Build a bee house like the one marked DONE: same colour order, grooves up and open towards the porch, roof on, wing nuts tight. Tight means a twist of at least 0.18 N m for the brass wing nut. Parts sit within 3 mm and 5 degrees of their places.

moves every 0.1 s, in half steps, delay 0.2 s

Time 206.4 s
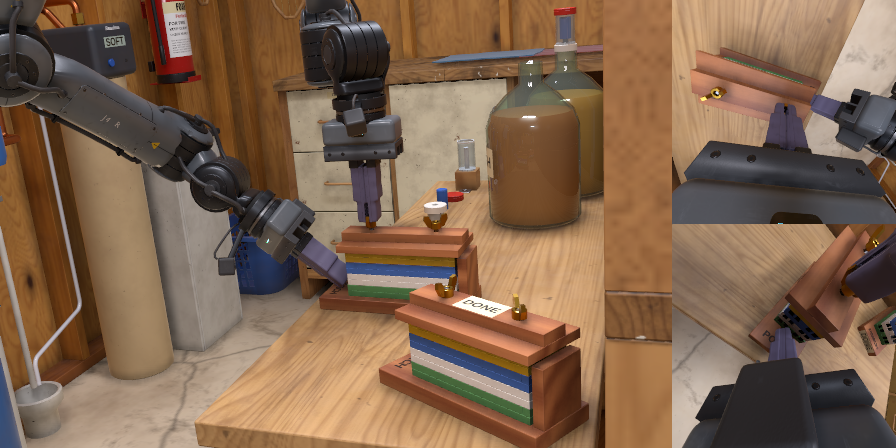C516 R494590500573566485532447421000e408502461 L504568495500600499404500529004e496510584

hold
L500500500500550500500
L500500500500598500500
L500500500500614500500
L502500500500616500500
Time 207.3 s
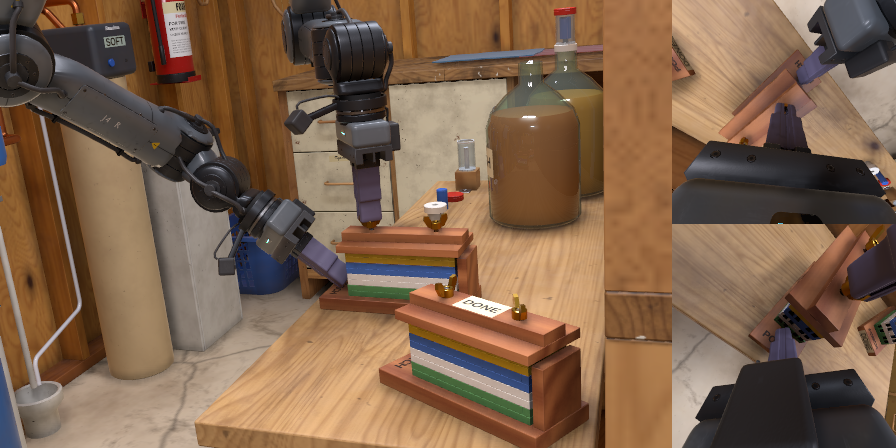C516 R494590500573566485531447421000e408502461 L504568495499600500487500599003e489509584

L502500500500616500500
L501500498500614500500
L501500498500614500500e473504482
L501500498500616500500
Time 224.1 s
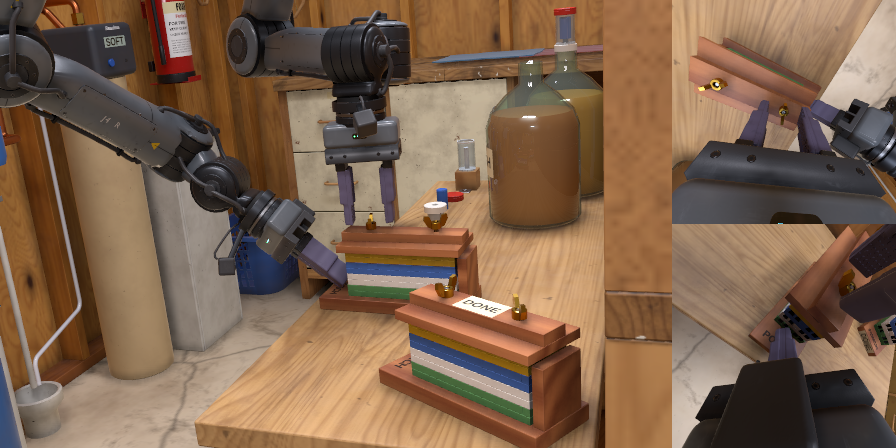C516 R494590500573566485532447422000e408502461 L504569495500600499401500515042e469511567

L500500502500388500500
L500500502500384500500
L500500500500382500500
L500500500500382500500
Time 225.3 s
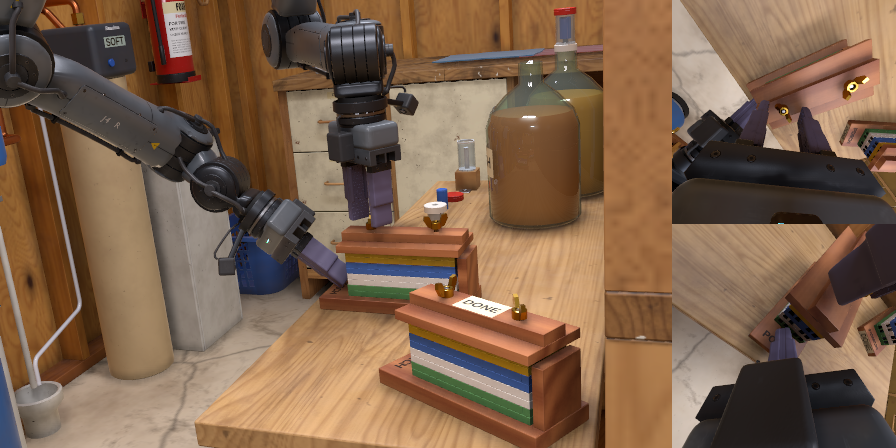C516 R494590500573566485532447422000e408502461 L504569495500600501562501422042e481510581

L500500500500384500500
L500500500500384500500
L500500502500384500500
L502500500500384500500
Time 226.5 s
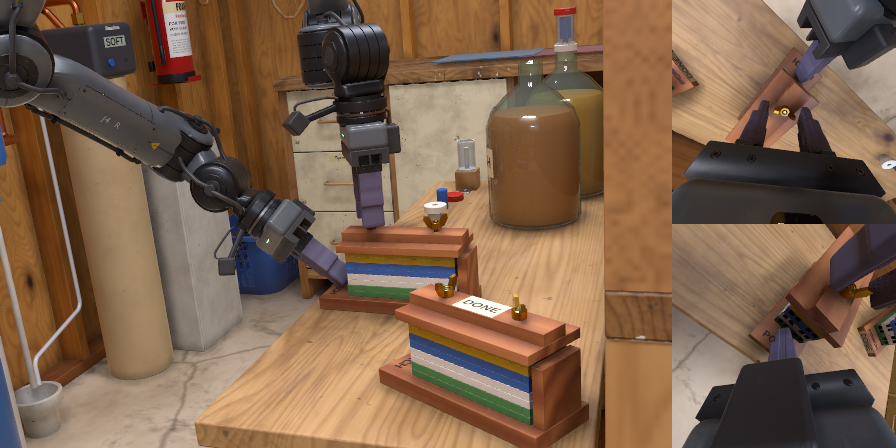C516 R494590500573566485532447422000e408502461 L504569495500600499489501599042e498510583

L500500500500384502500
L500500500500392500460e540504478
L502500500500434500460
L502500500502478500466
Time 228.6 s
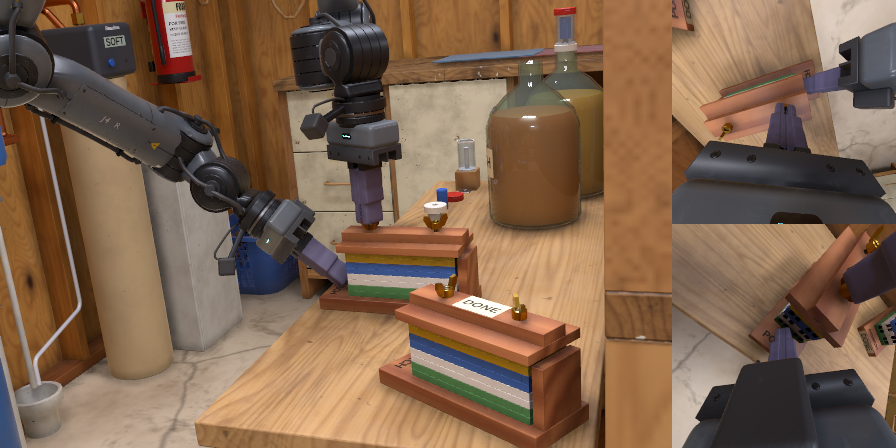C516 R494590500574566485532447422000e408502461 L504569495500600500448500585003e502511582

L502500501500610500500
L502500501500610500500
L504500501500610500500
L504500499500610500500
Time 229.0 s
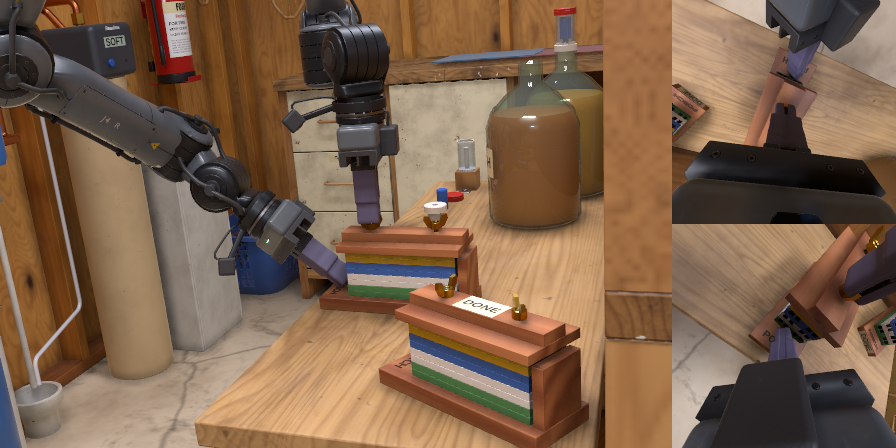C516 R494590500574566485532447422000e408502461 L504569495500600500519500598003e496510584

L502500500500610500500
L502500500500610500500
L501500498500608500500
L501500498500608500500
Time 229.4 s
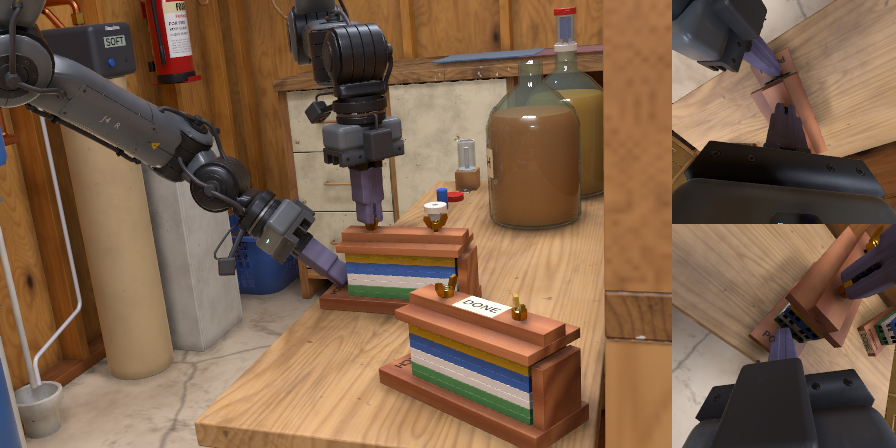C516 R494590500574566485532447422000e408502461 L504569496500600500591500542003e491509585

L501500498500608500500
L500502498500610500500
L500502498500610500500
L500502498500608500500
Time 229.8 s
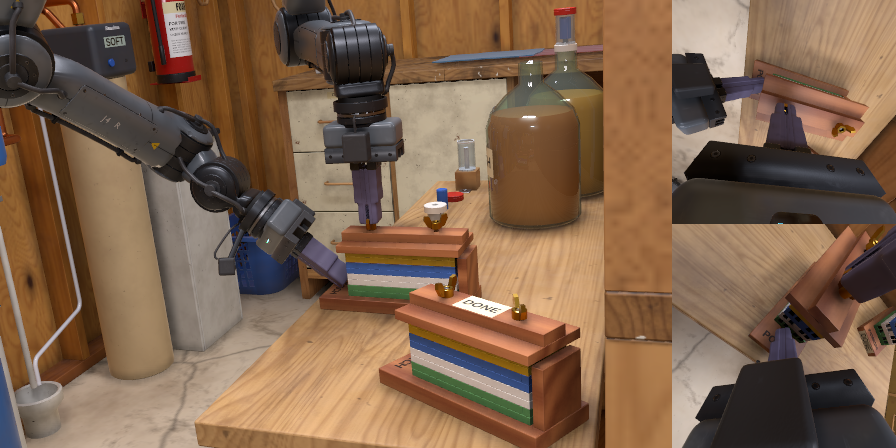C516 R494590500573566485532447422000e408502461 L504569496500600500592500460003e486509584

L500504498500610500500
L498504499500610500500
L498504500500608500500
L498504500500608500500
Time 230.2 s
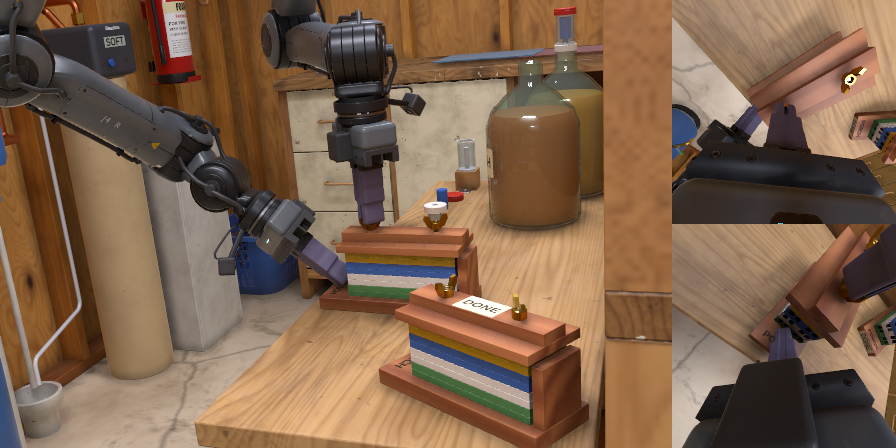C516 R494590500573566485532447422000e408502461 L505569495500600500531500405003e481510581

L498504500500610500500
L498504500500610500500
L499504502500604500500
L499504502500582500500
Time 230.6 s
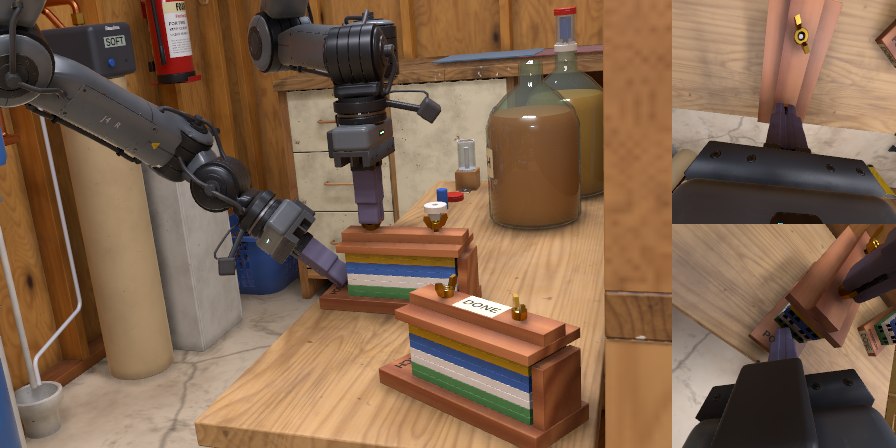C516 R494590500573566485532447422000e408502461 L505569495500600500460500408003e476511576

L499504502500556500500
L499504502500528500500
hold
hold
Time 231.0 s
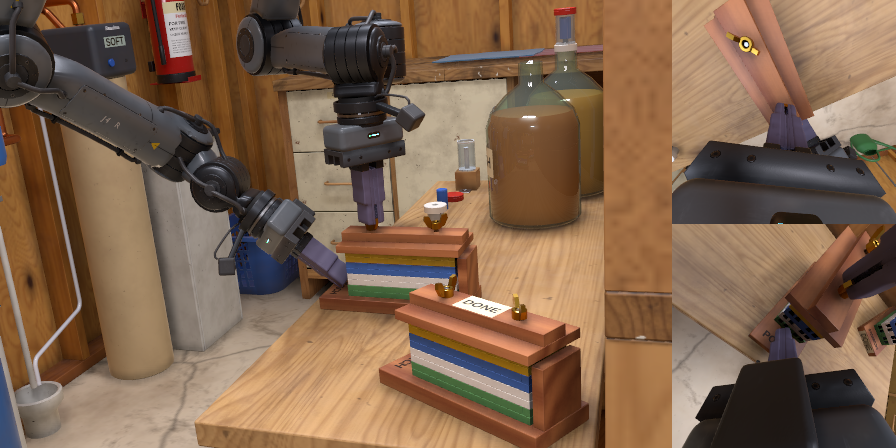C516 R494590500573566485532447422000e408502461 L504569495500600500412500452003e472511572

L499504504500528500500
L499504504500552498500
L499504504500538498500
L501504504500514500500
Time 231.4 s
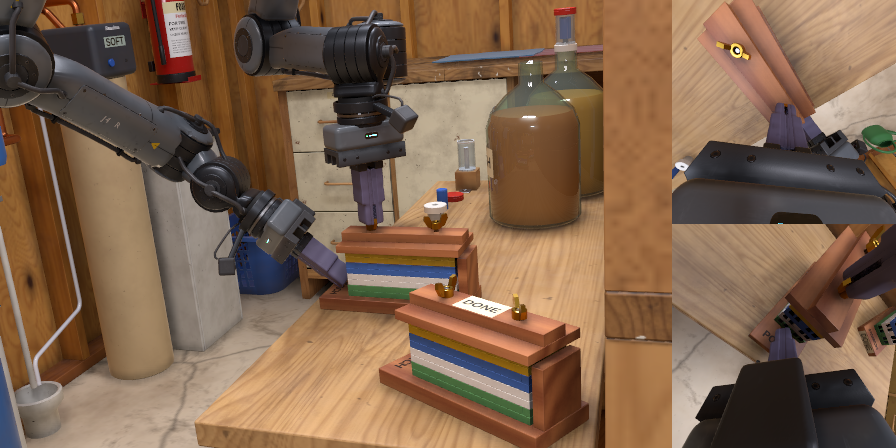C516 R494590500573566485532447422000e408502461 L504569495500600499408500461003e471511571

hold
hold
L501504504500528500500
L501504504500552500500
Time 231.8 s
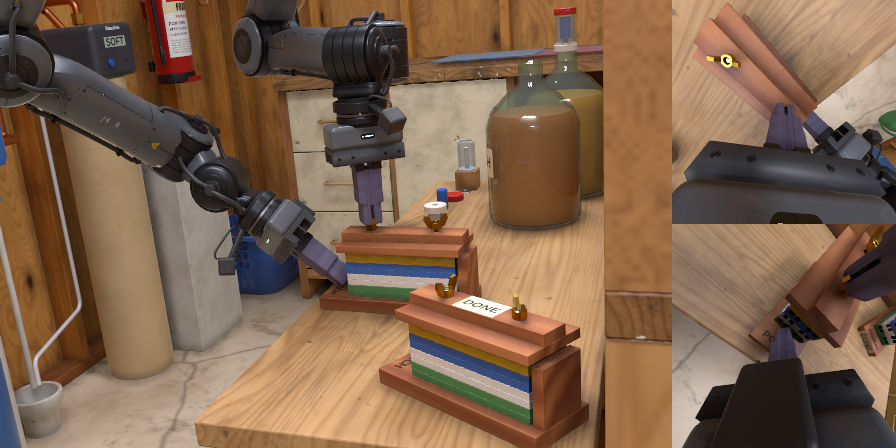C516 R494590500573566485532447422000e408502461 L504569495500600499402500478003e471511569

L501504504500538500500
hold
hold
L501502504
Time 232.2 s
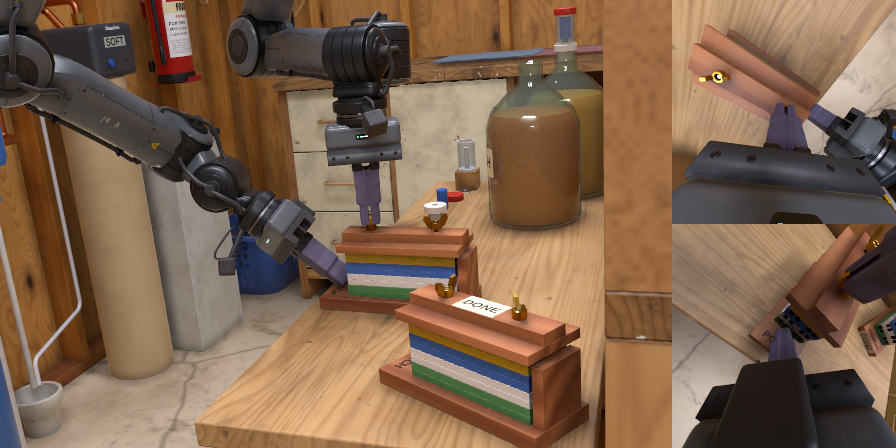C516 R494590500573566485532447422000e408502461 L504569495500600499400500503003e469511567

L501500504500500500539
hold
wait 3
L500500502500498500500
hold
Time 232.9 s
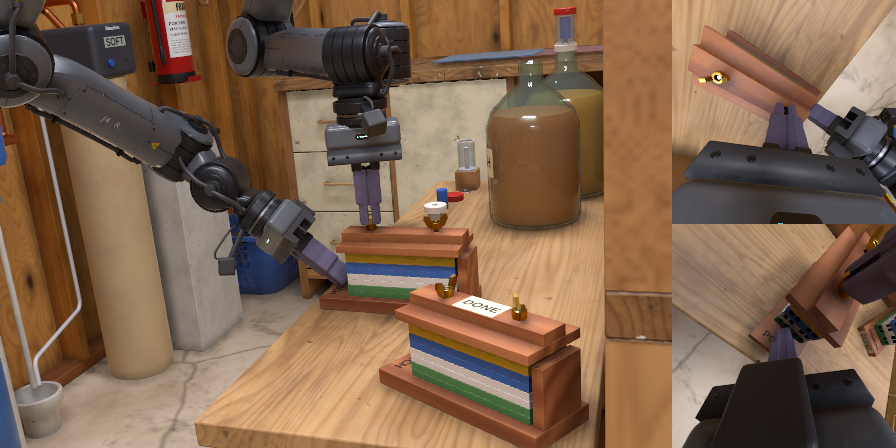C516 R494590500573566485532447422000e408502461 L504569495500600499400500504004e469511567

hold
L500500500500492500500
L500500500500450500500
L500498500500406500500
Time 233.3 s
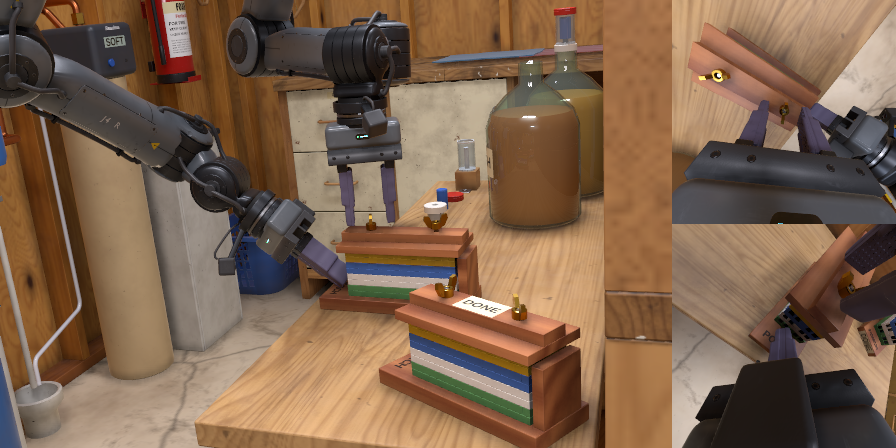C516 R494590500573566485532447422000e408502461 L504569495500600499400500503042e469511567

L500498500500386500500
L500500500500384500500
L502502501500384500500
L502500501500384500500
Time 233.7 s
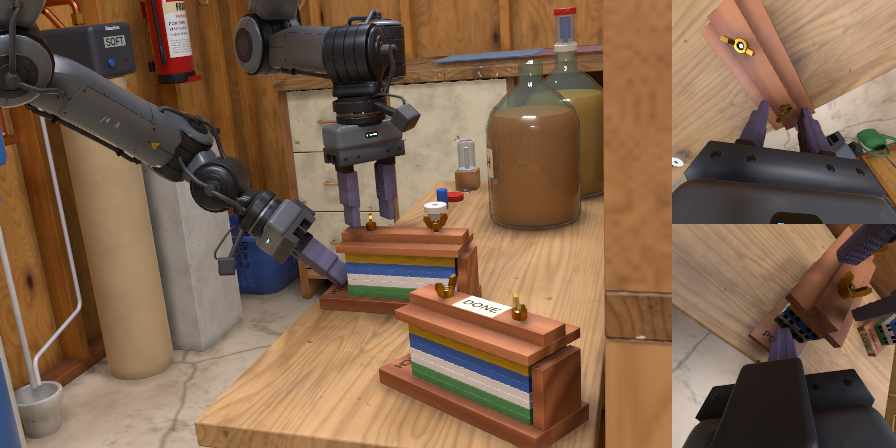C516 R494590500573566485532447422000e408502461 L504569495500600500416500446042e472511572

L500500500500384500500
L498500500500384500500
L500500502500384500500
L500500500500384500500
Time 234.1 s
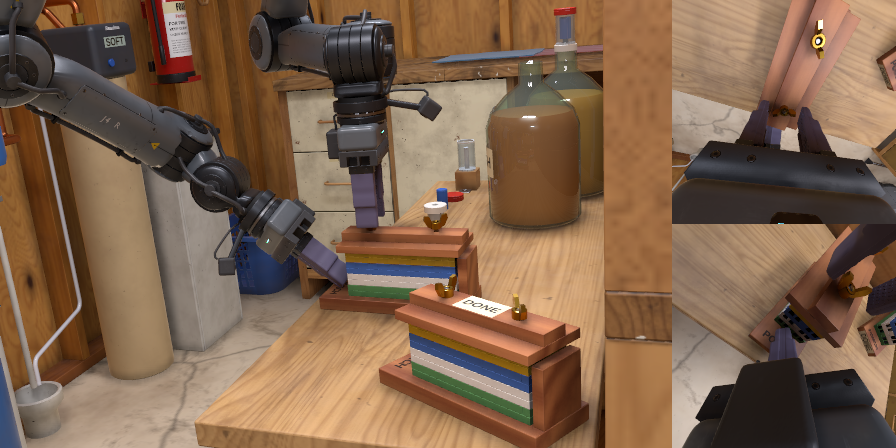C516 R494590500573566485532447422000e408502461 L504569495500600500490500401042e477510578

L500500500502384500500
L500500500502384500474
L500500500500384500500
L500500502500392500460
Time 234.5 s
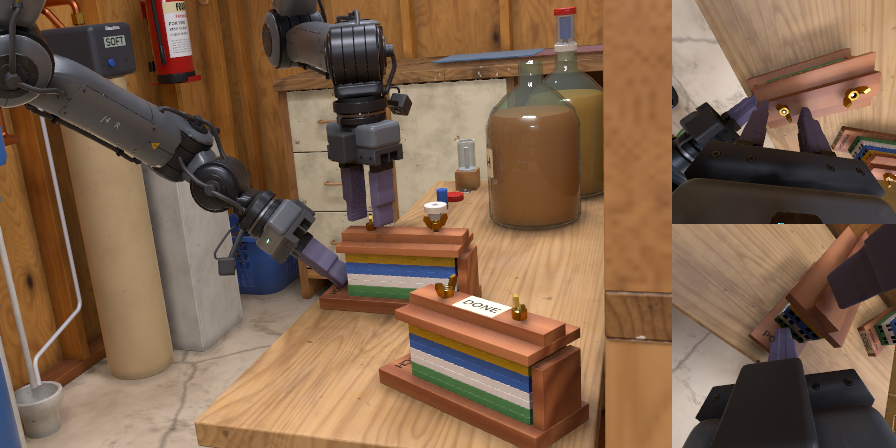C516 R494590500573566485532447422000e408502461 L504569495500600500563500422042e482510582

L500500502500434500463
L500500500500478500500
hold
hold
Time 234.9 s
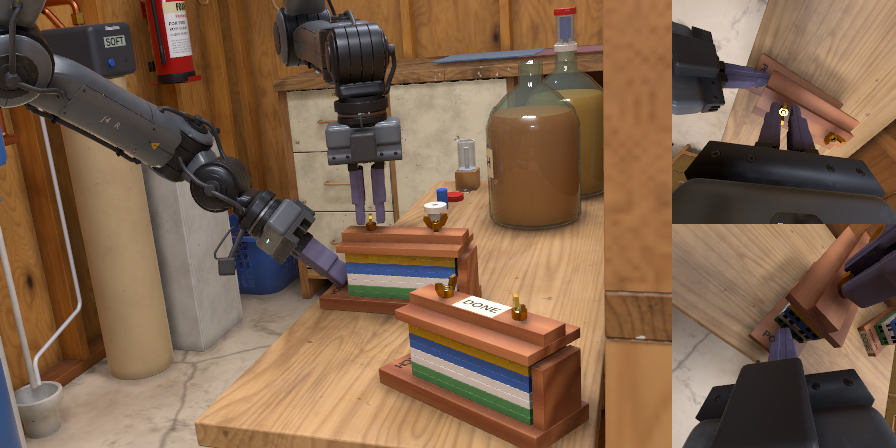C516 R494590500573566485532447422000e408502461 L504569495499600501600501496008e486510583

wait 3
L500500498
hold
hold
L500502498500530500500
L500504498500554500500
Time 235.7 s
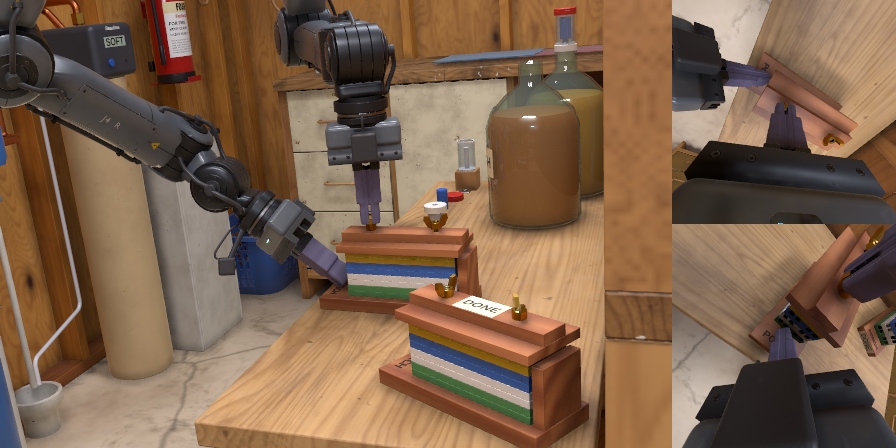C516 R494590500573566485532447422000e408502461 L504569495499600501600501497003e486510583

L500504498500540500500
hold
hold
L500504498500530500500
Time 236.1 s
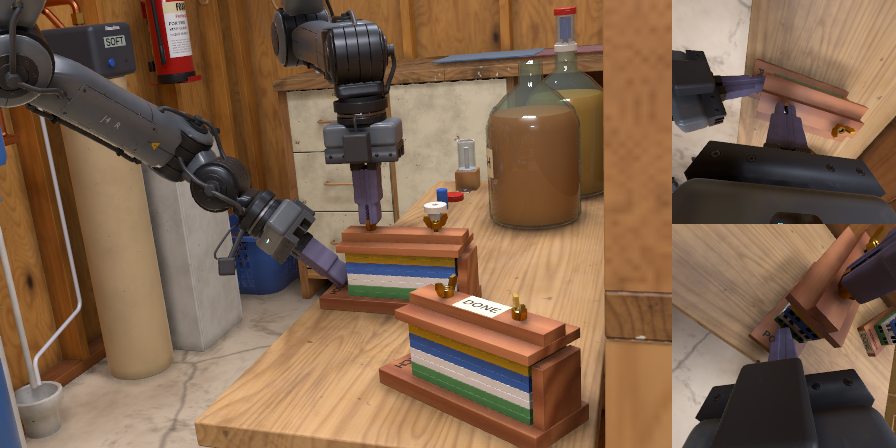C516 R494590500573566485532447422000e408502461 L504569495500600501596501472003e485510583

L500504498500554500500
L500504498500540500500
L500504498500518500500
hold
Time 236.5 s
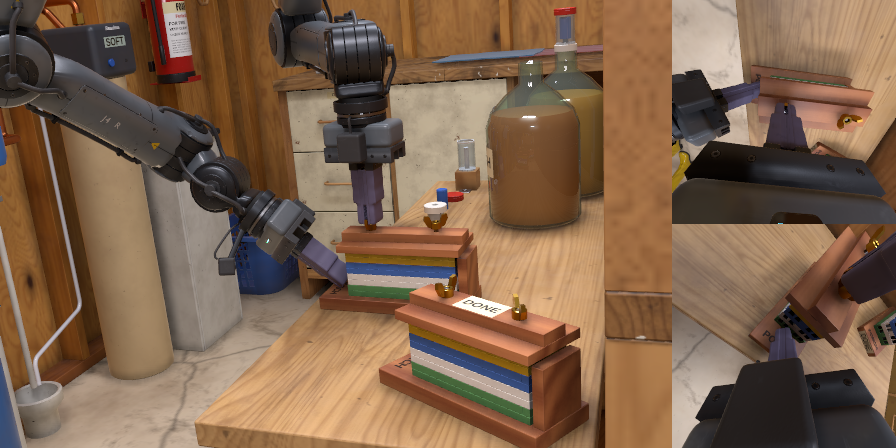C516 R494590500573566485532447422000e408502461 L504569495500600501589501454003e484510582

hold
L500504498500530500500
L500504498500556500500
L500504498500542500500
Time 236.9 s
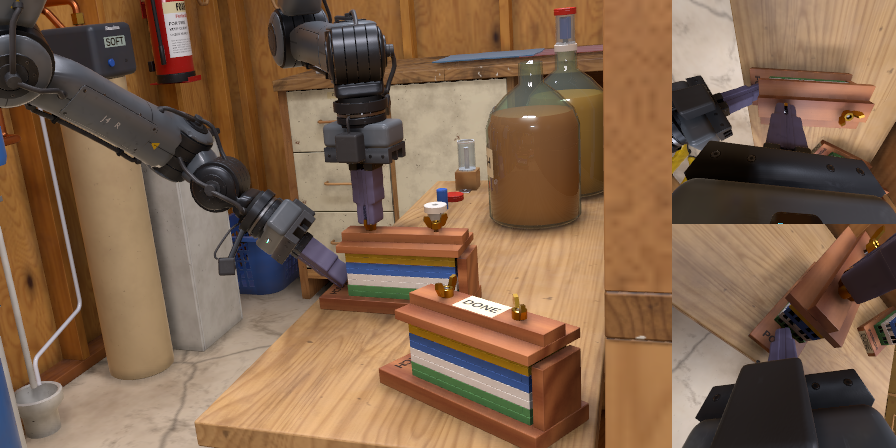C516 R494590500573566485532447422000e408502461 L504569495500600501584501446003e483510582

hold
hold
L500502498498504500527
L500500498
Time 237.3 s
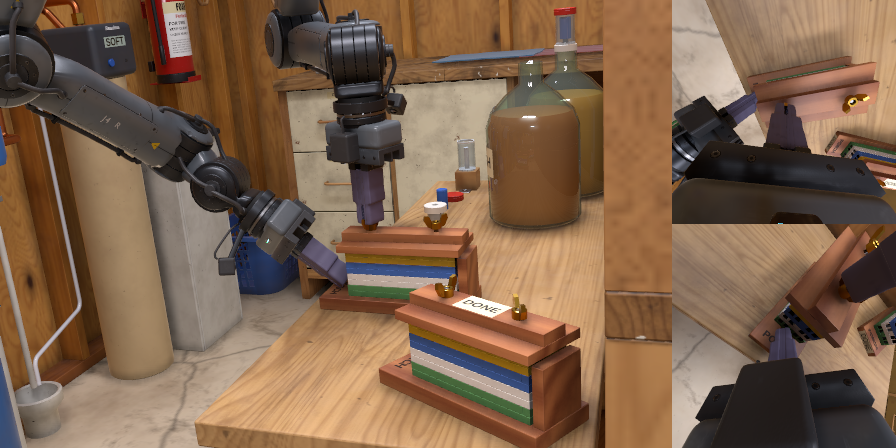C516 R494590500573566485532447422000e408502461 L504569495500600501570501428003e482510581

hold
hold
hold
hold
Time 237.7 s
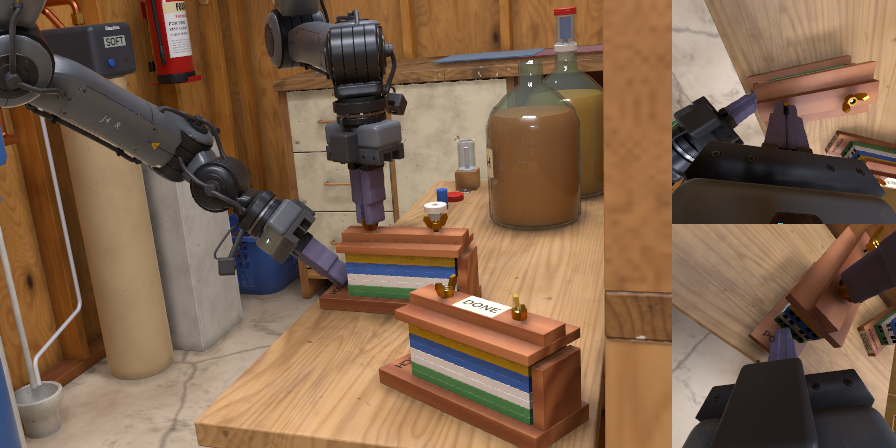C516 R494590500573566485532447422000e408502461 L504569495500600500569500428013e482510582

hold
hold
L500500500500500500470
hold
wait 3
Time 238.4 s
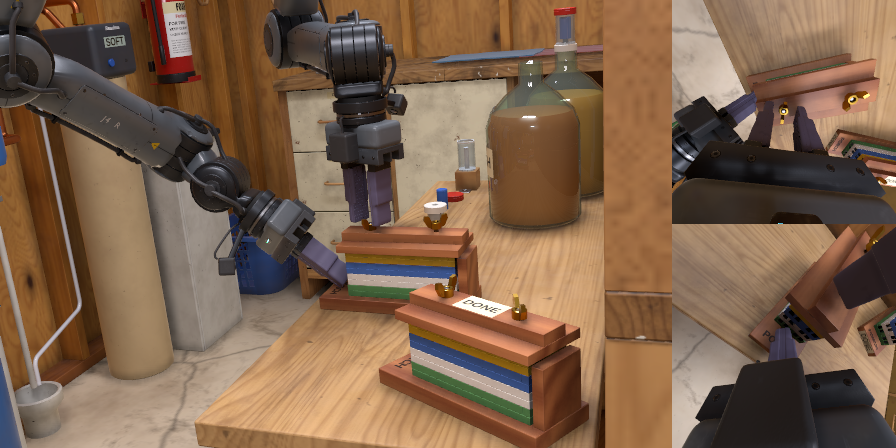C516 R494590500573566485532447422000e408502461 L504569495500600500569500427030e482510581

hold
hold
hold
hold
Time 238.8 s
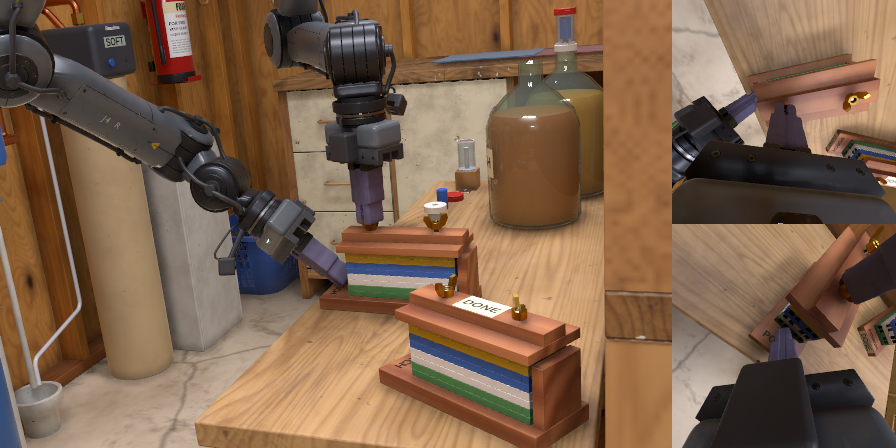C516 R494590500573566485532447422000e408502461 L504569495500600500569500427004e482510581

hold
L502502500500522500500
L502504500500544500500
L502504500500552500500
L502504500500552500500
L502504500500534500500
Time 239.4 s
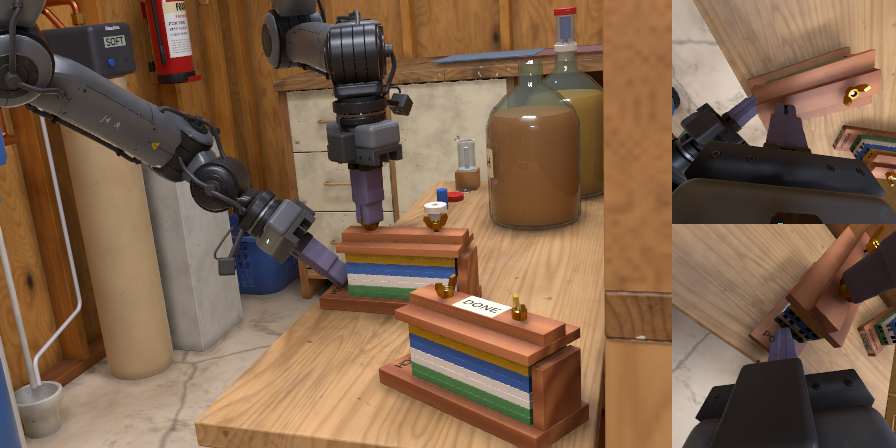C516 R494590500574566485532447422000e408502461 L504569495500600500558500418003e481510581

hold
hold
L502502500500506498527
L502500500
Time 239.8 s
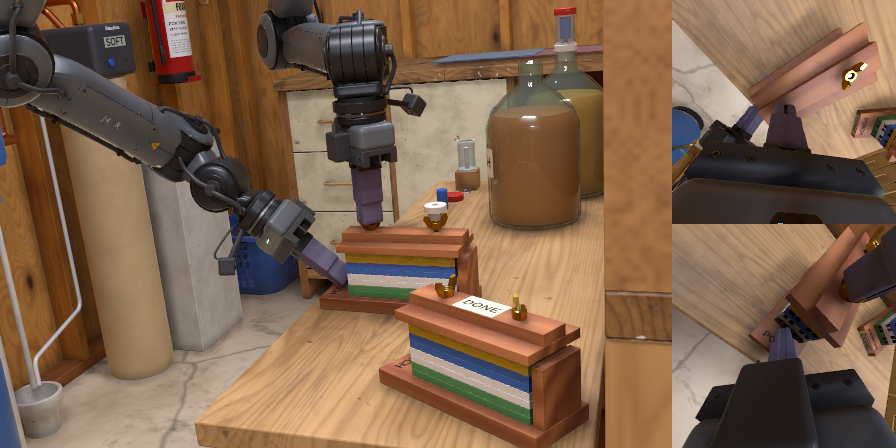C516 R494590500574566485532447422000e408502461 L504569495500600501538501408003e479510579

hold
hold
hold
hold
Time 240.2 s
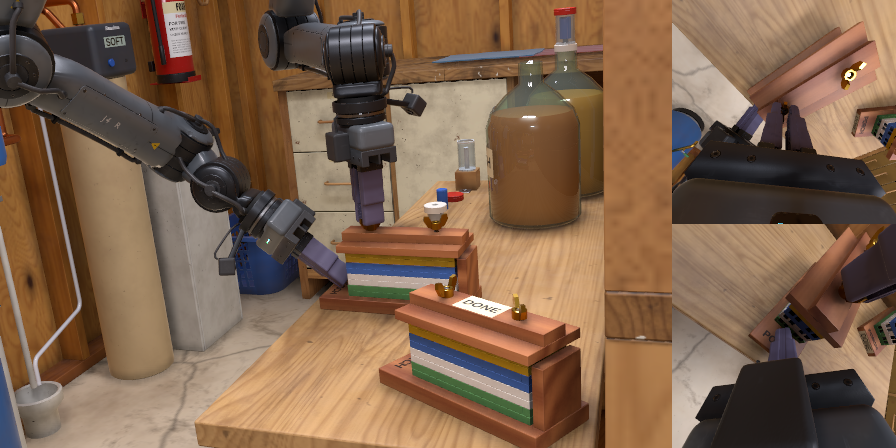C516 R495590500574566485532447422000e408502461 L504569495500600500537500407012e480510580

hold
hold
L504484499500486500500e494498501
L508470498500466500514
L513472495500440500500
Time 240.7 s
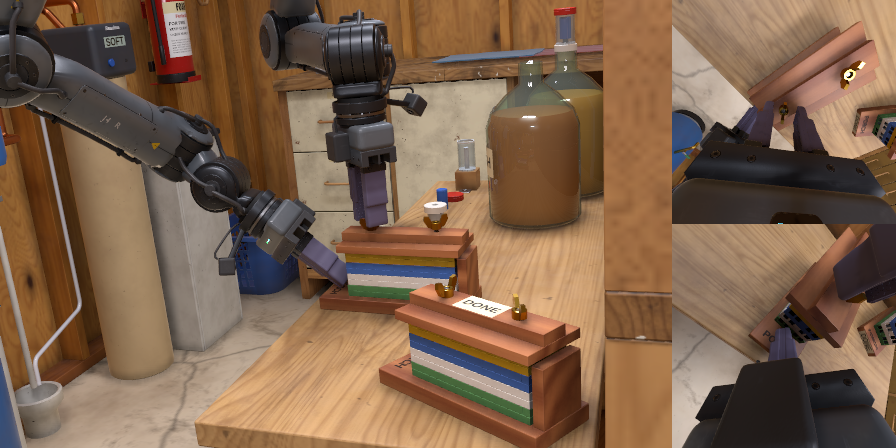C516 R495590500573566485532447422000e408502461 L504569495501600500536500407030e480510580

L521480491500418500500
L524490488500406500500
L524498490500400500500
L524500490500398500500
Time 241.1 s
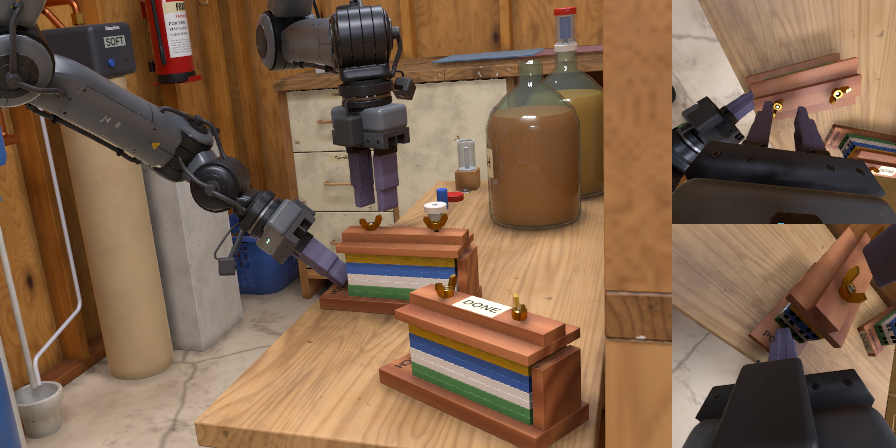C516 R495590500574566485532447422000e408502461 L507564494500600500566500424033e479511579

L524500490500400500500
L526500488500398500500
L524500488500398500500
L524500488500398500500
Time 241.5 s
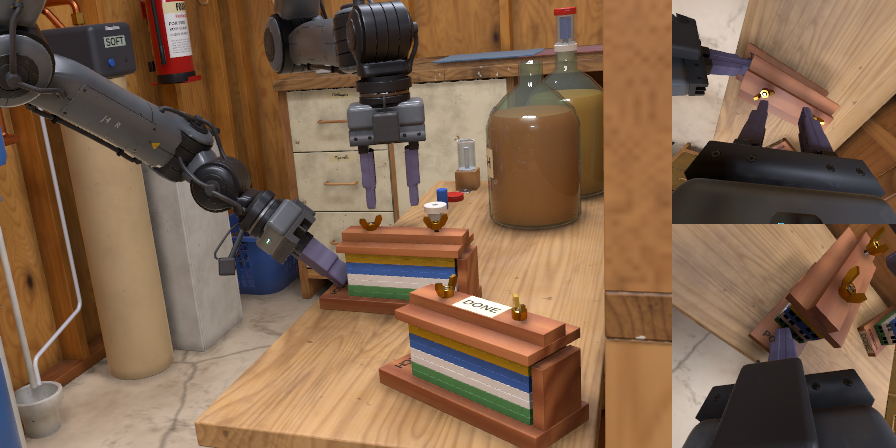C516 R495590500573566485532447422000e408502461 L512563492500600500600500491044e483512576

L524500490500398500500
L524500490500398500500
L524500490500400500500
L524500488500404500500
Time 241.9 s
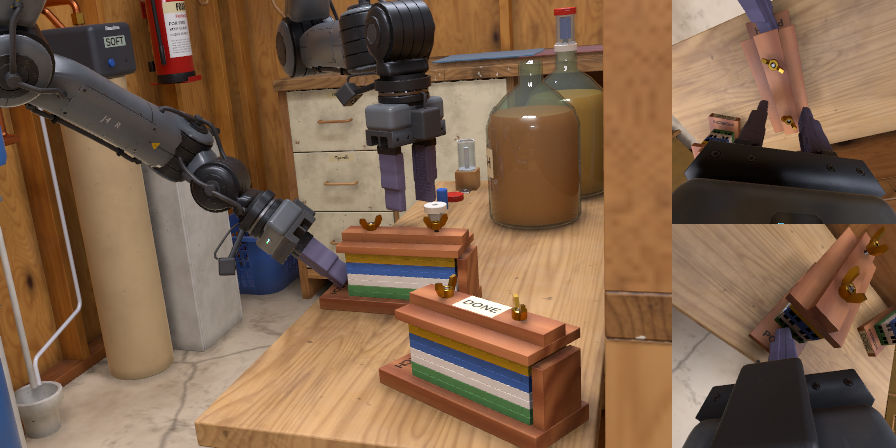C516 R495590500573566485532447422000e408502461 L518563489499600500570501572044e488514574

L522500489500410500500
L517500494500432500500
L510500498500458500500
L504500499500480500500
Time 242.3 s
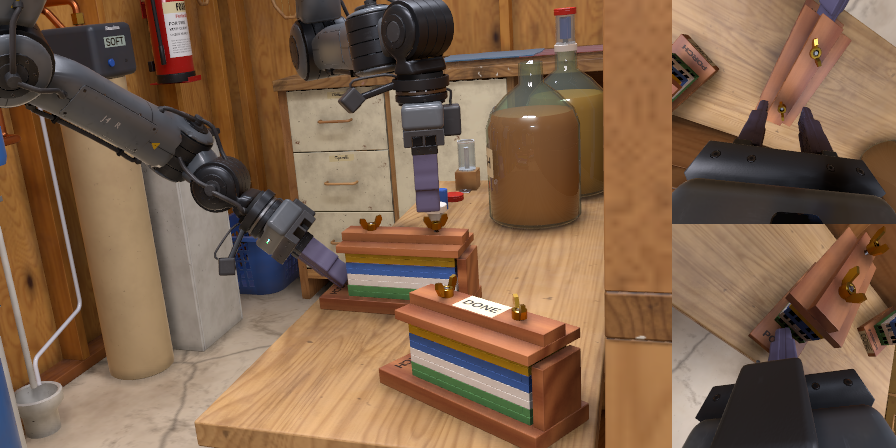C516 R495590500573566485532447422000e408502461 L523563486499600500511500599044e493515570

hold
hold
hold
hold
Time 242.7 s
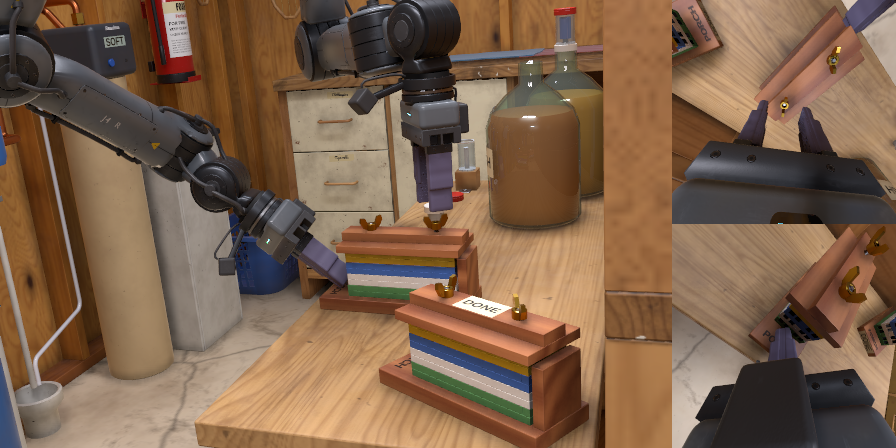C516 R495590500574566485532447422000e408502461 L525563486499600499483501598044e495515570

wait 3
L500510500
L500520500502498500500
L500520500
L502516500500500498460
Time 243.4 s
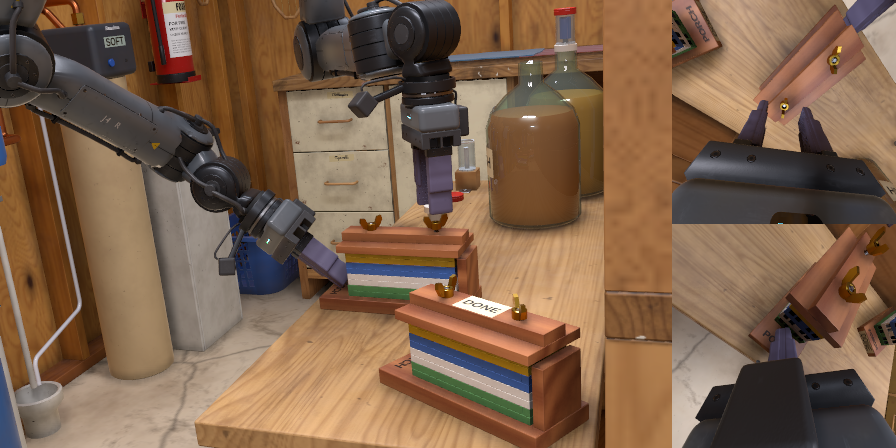C516 R495590500574566485532447422000e408502461 L525564486499600499483500599044e494515569

L500512502500500500460
L500508500500500500460
hold
L500500500500500500469
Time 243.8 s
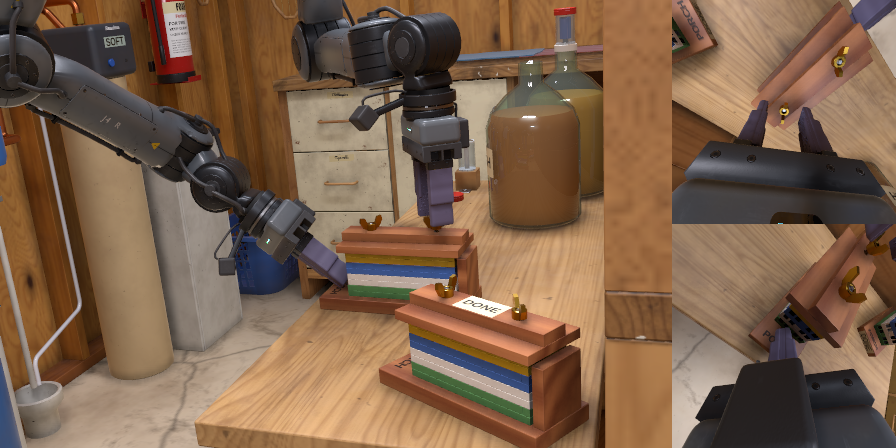C516 R495590500574566485532447422000e408502461 L525568486500600500482500598039e493515569

hold
hold
hold
hold
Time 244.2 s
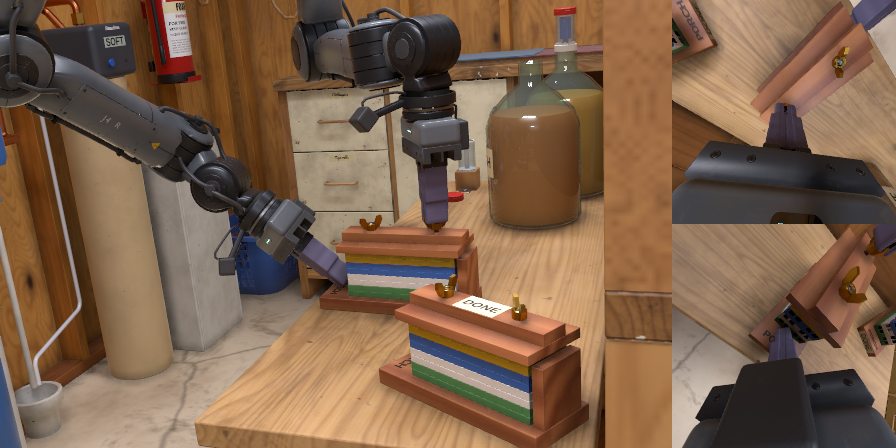C516 R495590500574566485532447422000e408502461 L525568486500600500482500598003e493515569

hold
L502500500500548500500
L502500500500596500500
L502500500498614500500
L502500500498616500500
L502500500500616500500
